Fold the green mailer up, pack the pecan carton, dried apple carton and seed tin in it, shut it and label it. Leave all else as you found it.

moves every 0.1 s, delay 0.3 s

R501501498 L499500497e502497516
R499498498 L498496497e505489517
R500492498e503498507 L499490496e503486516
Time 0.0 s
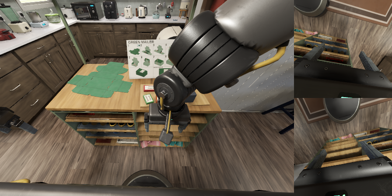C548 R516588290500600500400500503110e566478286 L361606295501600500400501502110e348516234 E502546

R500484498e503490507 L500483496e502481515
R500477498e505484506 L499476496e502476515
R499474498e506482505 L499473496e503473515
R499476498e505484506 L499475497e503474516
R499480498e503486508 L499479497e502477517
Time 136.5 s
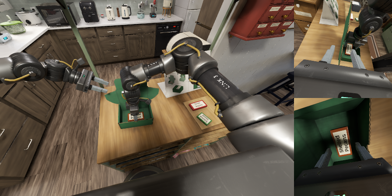C550 R482636333500600501516501401076e538543332 L447592347581558514517500401051e364537274 E489549

R565496506e559497506
R567498507499500499500e559501503
R567499509499499499500e558499498
R565499510e558501494
R565499512500498499500e557504491
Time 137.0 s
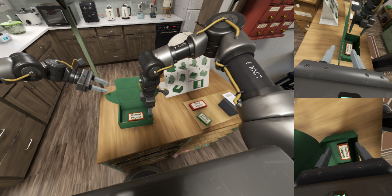C550 R507622335500600501516501401076e560526333 L447592347581558514517500401051e363537273 E489549

R564500513500497499503e553505488
R564501515500496500500e549506485
R564500515500496500500e547506483
R564500515500496499500e542506482
R563500515500497499500e536507482
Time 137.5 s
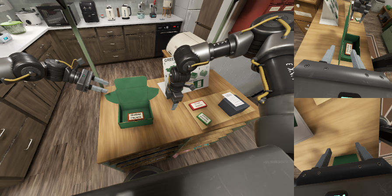C550 R541621342500600500520500402076e593525329 L447592347581558514517500401051e363537274 E489549

R563500515501497499500e531508482
R564500516501496499500e526506483
R564500516500496500500
R559499514500497500500
R537500507
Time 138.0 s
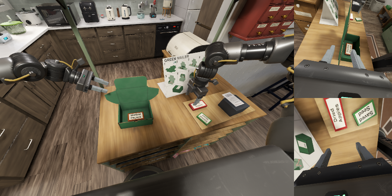C550 R575621351500600500527500404079e620528315 L447592347581558514517500401051e363537274 E489549

R514500502501499499500
hold
hold
hold
hold
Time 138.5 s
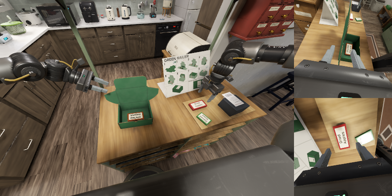C550 R595621357500600500531500405079e631531306 L447592347580558514517500401051e363537274 E489549

R499521500
R497541501
R498548500e483530523
R499544500e483532521
R500540499500500500500e486532517
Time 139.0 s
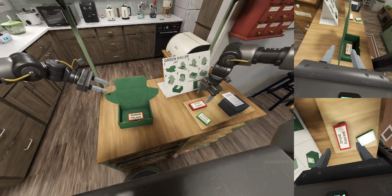C550 R594627357500600500531500405079e630532308 L447592347580558514517500401051e363537274 E489549

R500534498
R500521498
R500507498
hold
R500499498500500500470
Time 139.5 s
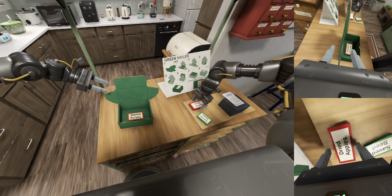C550 R593647358500600500531500405079e628546312 L447592347580558514517500401051e363537274 E489549

R500500498
hold
hold
hold
hold
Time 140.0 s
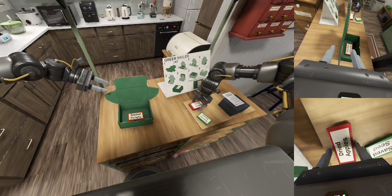C550 R593648358500600500531500405066e628547313 L447592347580558514517500401051e363537274 E489549

R501497498
R501478498
R500458498500500500490
R500448498
R500451497
R500469498
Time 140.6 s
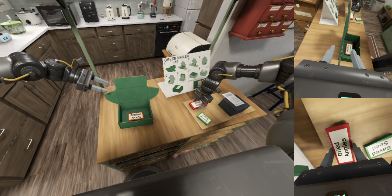C550 R594644357500600500531500405056e629545311 L447592347580558514517500401051e363537273 E489549

hold
R501500499
hold
hold
hold
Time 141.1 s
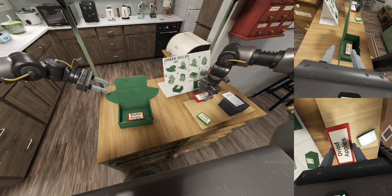C550 R594625358500600500531500405055e631537309 L447592347581558514517500401051e364537274 E489549

hold
hold
hold
R500501498
hold
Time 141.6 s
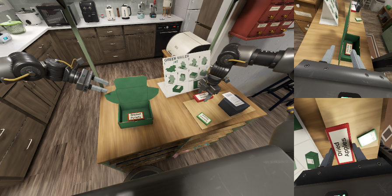C550 R594625358500600500531500405055e631537309 L447592347580558514517500401051e363537274 E489549

hold
R476495492500501500500e478492519
R453491486500502500500
R442493483500503499500
R440498481500504500500e458493531
R441501481500504500500e453491531
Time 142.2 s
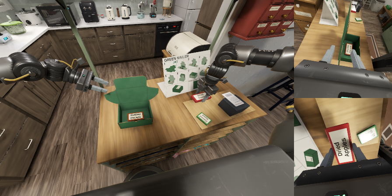C550 R587625356500600500530500405055e629536310 L447592347580558514517500401051e363537274 E489549

R442501481500503501500e449494530
R442502480499503501500e449498528
R442501480499504501500e446500526
R441501481500504500500
R442501481500503500500
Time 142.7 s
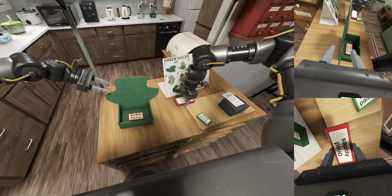C550 R556624347501600500524500403055e611531322 L447592347580558514517500401051e363537274 E489549

R442502481500503500500
R441502483500503501500e439504513
R440502486500502501500
R441501489500501500500
R441502490
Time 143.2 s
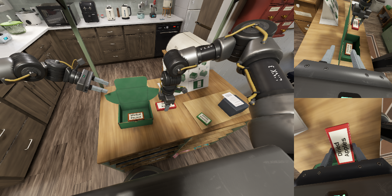C550 R525625338501600500518500402055e584530332 L447593347580558514517500401051e363537274 E489549

R441503491
R442507493
R447515495e446517492
R466533497e460526494
R485547501
